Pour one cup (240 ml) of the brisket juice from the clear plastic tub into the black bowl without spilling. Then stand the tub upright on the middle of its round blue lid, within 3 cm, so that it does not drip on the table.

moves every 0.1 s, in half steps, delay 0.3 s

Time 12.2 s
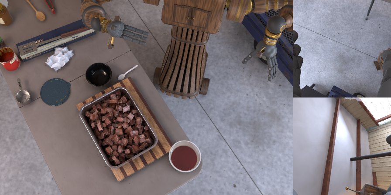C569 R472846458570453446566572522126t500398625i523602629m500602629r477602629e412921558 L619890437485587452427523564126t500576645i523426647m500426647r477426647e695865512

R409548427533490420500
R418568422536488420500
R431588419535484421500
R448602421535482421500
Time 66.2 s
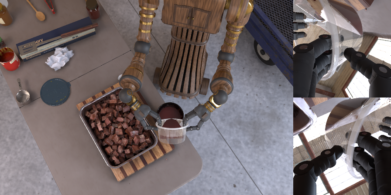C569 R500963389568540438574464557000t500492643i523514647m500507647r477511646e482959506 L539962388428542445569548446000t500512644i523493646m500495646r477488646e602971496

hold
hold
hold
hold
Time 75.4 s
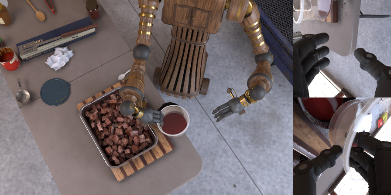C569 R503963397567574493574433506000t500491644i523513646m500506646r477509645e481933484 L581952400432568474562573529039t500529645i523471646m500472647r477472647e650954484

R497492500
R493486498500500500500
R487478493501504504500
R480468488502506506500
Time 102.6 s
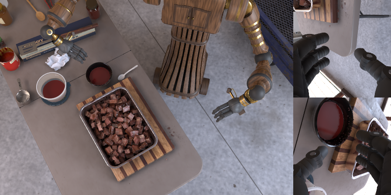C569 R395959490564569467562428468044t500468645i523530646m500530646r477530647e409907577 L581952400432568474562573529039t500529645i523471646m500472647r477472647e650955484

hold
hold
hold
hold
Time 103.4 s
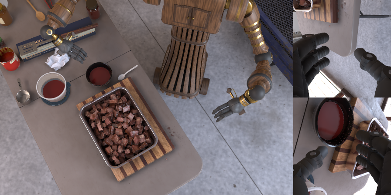C569 R394960490564569467562428468044t500468645i523530646m500530646r477530647e409907577 L581952400432568474562573529039t500529645i523471646m500472647r477472647e650955484

hold
hold
hold
hold
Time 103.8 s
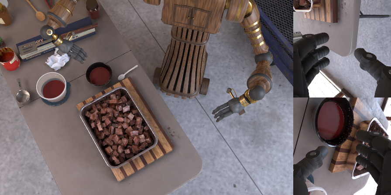C569 R394960490564569467562428468044t500468645i523530646m500530646r477530647e409907577 L581952400432568474562573529039t500529645i523471646m500472647r477472647e650955484

hold
hold
hold
hold
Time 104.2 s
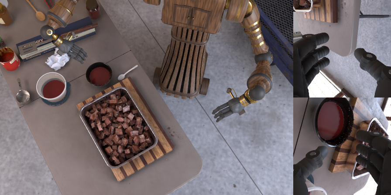C569 R394960490564569467562428468044t500468645i523530646m500530646r477530647e409907577 L581952400432568474562573529039t500529645i523471646m500472647r477472647e650955484

hold
hold
hold
hold
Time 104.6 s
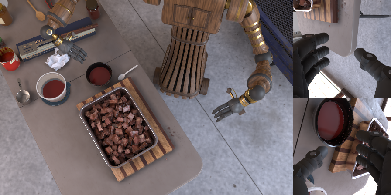C569 R394960490564569467562428468044t500468645i523530646m500530646r477530647e409907577 L581952400432568474562573529039t500529645i523471646m500472647r477472647e650955484

done
